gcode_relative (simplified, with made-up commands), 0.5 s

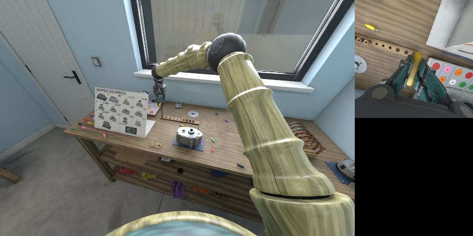R 924 14 145, 0 1 -100, 38 93 1, 15. Base. Camera 137 -11 618, 78 -10 -62, -13 -99 0

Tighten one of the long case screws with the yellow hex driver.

G91 G1 X-28.0 Y-13.4 Z59.3 A0.0 B-0.2 C28.0 S0.0
